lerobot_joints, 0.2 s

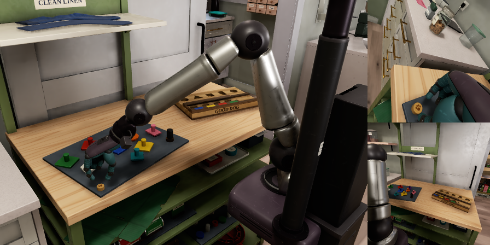R joints -36 25 16 100 -12 16 6, 409 437 55, 3 4 -100, 60 80 5, 17, tips 15 25 124, 15 69 126, 6 43 74, -10 40 66, -21 39 59. Torso joints 600. Base. Camera -322 758 625, 67 -59 -45, -66 -75 2
{"j1.pos": -36.2, "j2.pos": 25.3, "j3.pos": 16.0, "j4.pos": 99.8, "j5.pos": -12.2, "j6.pos": 16.1, "j7.pos": 5.6, "grip.pos": 17, "thumb_x.pos": 14.8, "thumb_y.pos": 24.8, "thumb_z.pos": 124.2, "index_x.pos": 14.7, "index_y.pos": 69.5, "index_z.pos": 125.8, "middle_x.pos": 6.3, "middle_y.pos": 43.3, "middle_z.pos": 74.0, "ring_x.pos": -9.8, "ring_y.pos": 40.3, "ring_z.pos": 65.9, "little_x.pos": -21.3, "little_y.pos": 38.6, "little_z.pos": 59.5, "t1.pos": 600.1, "forward.pos": 0.0, "left.pos": 0.0, "turn_left.pos": 0.0}

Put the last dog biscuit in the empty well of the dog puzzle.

{"j1.pos": -37.2, "j2.pos": 26.8, "j3.pos": 14.7, "j4.pos": 100.5, "j5.pos": -12.9, "j6.pos": 13.9, "j7.pos": 6.3, "grip.pos": 17, "thumb_x.pos": 15.0, "thumb_y.pos": 24.6, "thumb_z.pos": 124.3, "index_x.pos": 14.5, "index_y.pos": 69.3, "index_z.pos": 125.8, "middle_x.pos": 6.3, "middle_y.pos": 43.6, "middle_z.pos": 73.6, "ring_x.pos": -9.9, "ring_y.pos": 40.5, "ring_z.pos": 65.4, "little_x.pos": -20.5, "little_y.pos": 38.8, "little_z.pos": 59.1, "t1.pos": 600.1, "forward.pos": 0.0, "left.pos": 0.0, "turn_left.pos": 0.0}
